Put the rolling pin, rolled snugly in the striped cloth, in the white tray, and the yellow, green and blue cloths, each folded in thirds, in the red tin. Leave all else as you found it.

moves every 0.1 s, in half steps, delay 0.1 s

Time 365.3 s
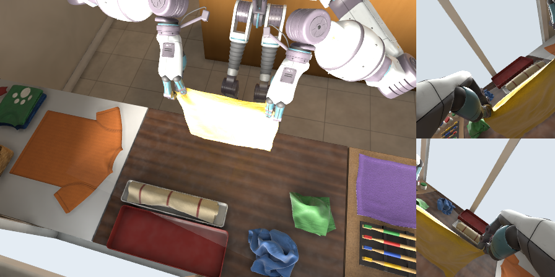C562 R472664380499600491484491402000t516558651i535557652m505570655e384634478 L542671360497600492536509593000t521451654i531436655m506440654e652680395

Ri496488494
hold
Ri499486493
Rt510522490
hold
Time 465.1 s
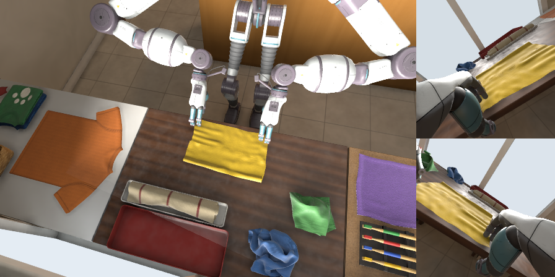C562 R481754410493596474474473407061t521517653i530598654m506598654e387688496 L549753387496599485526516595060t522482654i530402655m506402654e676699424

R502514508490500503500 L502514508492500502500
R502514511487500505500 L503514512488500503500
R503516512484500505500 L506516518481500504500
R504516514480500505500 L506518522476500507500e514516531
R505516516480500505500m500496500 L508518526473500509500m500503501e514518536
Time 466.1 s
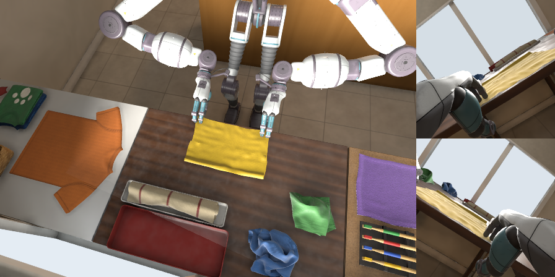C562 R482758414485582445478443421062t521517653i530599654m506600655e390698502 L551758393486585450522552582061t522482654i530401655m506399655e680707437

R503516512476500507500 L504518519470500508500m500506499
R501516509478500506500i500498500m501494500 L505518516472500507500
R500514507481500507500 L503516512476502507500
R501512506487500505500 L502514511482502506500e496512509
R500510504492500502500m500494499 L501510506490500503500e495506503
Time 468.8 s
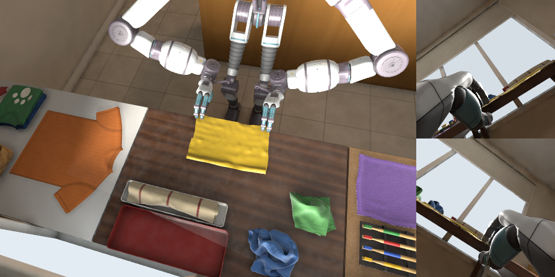C562 R482757415478554419486416448024t521537653i530581655m506581655e395708504 L551758395477554419514584552022t521461653i530420654m506418654e678716446

R500500500t500501500i500498500m500498500 Lt500497499i500504499m500502499
Rt500503499i500496499m500499500 Lt499508502i500499501m500500501
R500502500500500500500t501508498i500492498m500498499 Lt500505501
Rt500496501i500499500m500500501
Ri500501501m500500501
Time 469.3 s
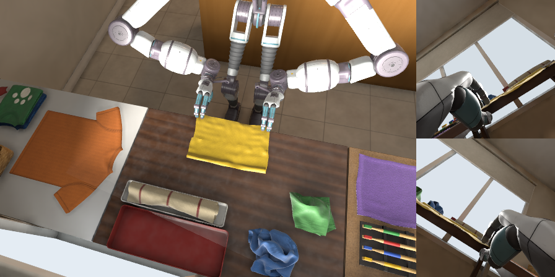C562 R482757415478553418486415449011t522546651i530577654m506578654e395708504 L552758395477554419514584552022t521462653i530420655m506421654e678716446

R500504500500500500500
Li499500500
hold
hold
R500496500t500503500i500495499m500497499 L500496500t500498500i500504499m500503500
R500490500t500505500i500493499m500495500 L500490500t500496500i501507499m500505500
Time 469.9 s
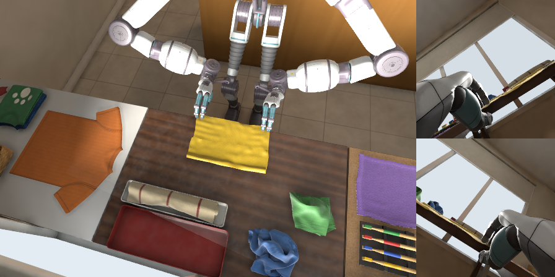C562 R482757415478553418486415449021t521538653i530579655m506579655e395708504 L552758395477554419514584552022t521463653i529420655m506420654e678716446

R500488500m500495500 L500488500i501506500m500505500
R500488500t500504500i500495500m500495500 L500488500t500496500i500504500m500505500
R500492500502500499500t500504500i500496500m500495500 L501492502502500499500t500497500i500504500m500505500
R499494498i500496500m500495500 L501494502t500497500i500505500m500505500
R500496500502500499500t500504500i500495500m500495500 Lt500496500i500505500m500505500
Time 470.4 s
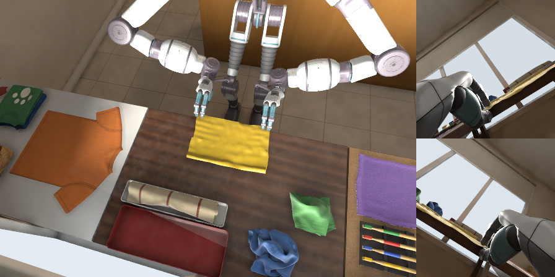C562 R482755415478554419485416448006t522544653i530570654m506571655e395707504 L552756395478554419515584552009t522458653i530429655m506429655e679715446

R500498500t500504500i500496500m500495500 Lt500496500i500505500m500505500
Rt500504500i500495500m500495500 Lt500496500i500505500m500505500
Rt500504500i500495500m500495500 Lt500496500i500505500m500505500
Rt500505500i500494500m500495500 Lt499496500i500506499m500506499
Rt500506500 Lt500495500m500505499
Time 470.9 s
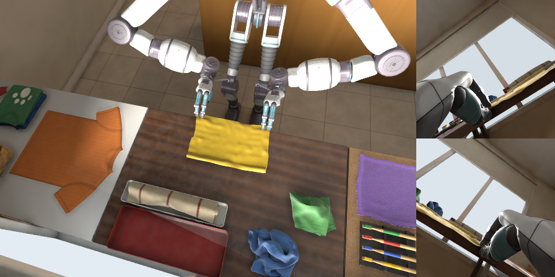C562 R482754415478554419485416448000t522548654i530566655m506565655e394706504 L552755395477554419515584552000t522454653i530435655m506434655e679715446

Rt500507499 Lt500493500m500502499
Rt501514495i499489496m500496498 Lt501487496i499509497m501506497
Rt502525490i498483493m501492496 Lt502476491i499517493m501511495
Rt504534485i498477490m501490494 Lt504468486i498523490m501514494
L500502500503500501500
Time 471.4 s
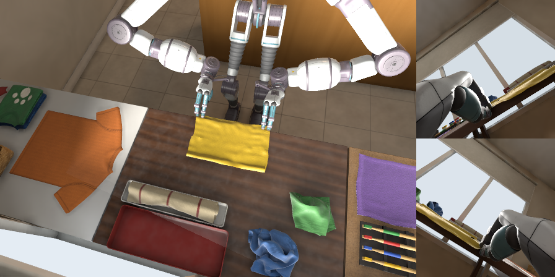C562 R482754415478554419485416448000t520549654i529561654m506559654e395707504 L552755396478554419515584552000t521450653i532437655m506437655e679715446

L499502498m501509495
Lt504471487
hold
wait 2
R503498512498500501500 L503496510497500499500e501498497
R507494524497500502500 L505494520494500501500e501498502
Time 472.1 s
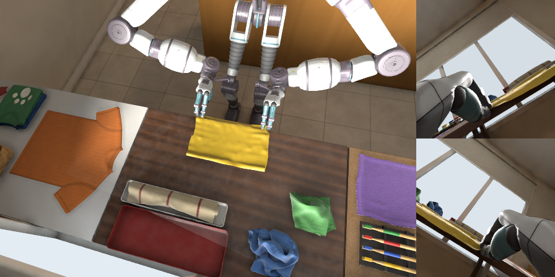C562 R482754415478554419485416448000t519550654i529561654m505559653e394707505 L552755396477555420514584553000t520449653i531438655m506441654e679715445

R508492534494500501500 L509490532492500502500e505500509
R510490538492500502500 L509490536492500502500
R511492542492500502500e504510511 L511490540492500502500
R512488541492500502500e503508510 L509488539492500502500
R511490540492500502500e504508511 L509488536492500502500
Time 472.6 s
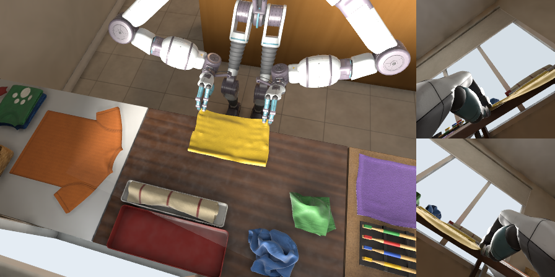C562 R484752424477549416487413452000t519550654i529561654m505558653e395708508 L554753404477549416513587547000t520449653i531438655m506441654e681715449

R510490538492500502500e504510514 L508490534492500502500
R509490539492500502500 L509488536
R509490539494500501500e504512530 L509488536494500501500
R510490538494500501500e506516543 L509488536494500501500
R511490535494500501500 L509490532495500503500
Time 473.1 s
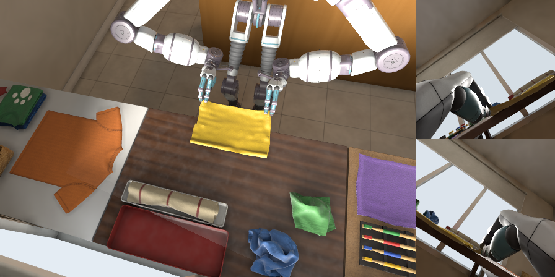C562 R487749433476544414488410457000t519550654i529561654m505558653e396710512 L556750412476545414512589543000t520449653i531438655m506441654e682716452

R508490530 L508492526495500503500
R505492520497500502500 L505494520
R502498511 L503498512
hold
R500500500
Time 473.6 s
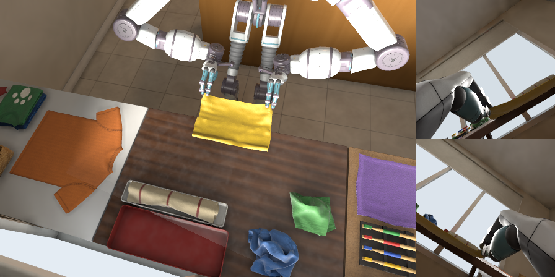C562 R488747439476541412489409460000t519550654i529561654m505558653e397712517 L558748418475542412511591540000t520449653i531438655m506441654e683716454

hold
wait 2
R502498508 L501498506
R504496514e503504521 L503496512
R504494514e503506529 L504494514
R501490506e501502525 L504490507
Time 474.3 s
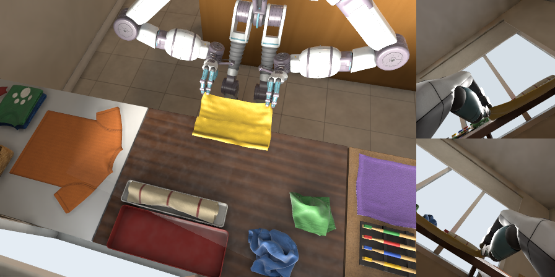C562 R489746441476541412489409460000t519550654i529561654m505558653e397713521 L558747420475542412511591540000t520449653i531438655m506441654e684716455

R499478494 L500480493
R495466480 L497470479
R494458469501500497500 L493462472
R492456463 L493460467502500499500e503484477
R493458460502500499500 L492462466e501484474
